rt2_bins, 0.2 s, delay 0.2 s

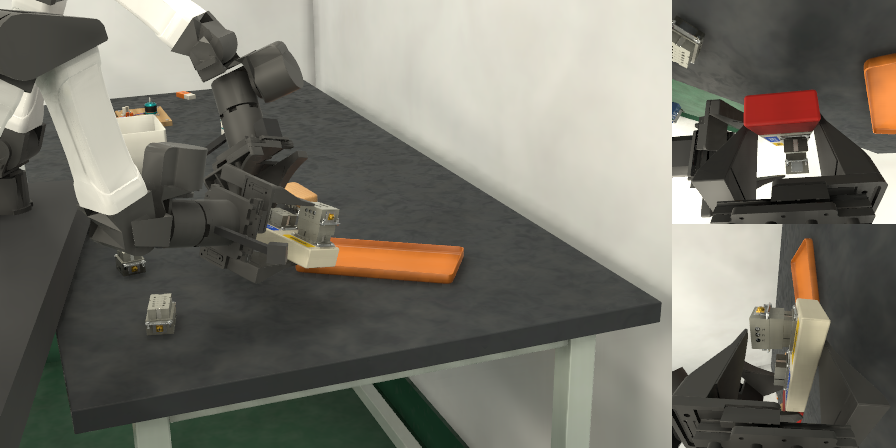R 476 10 114, 73 63 -26, -27 -8 -96, 75. L 413 109 98, 20 -56 -80, 73 63 -26, 58. Camera 388 -1204 559, 10 94 -34, 99 -12 -3

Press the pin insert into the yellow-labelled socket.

0 130 130 127 128 128 128 0 128 128 128 128 128 128 93
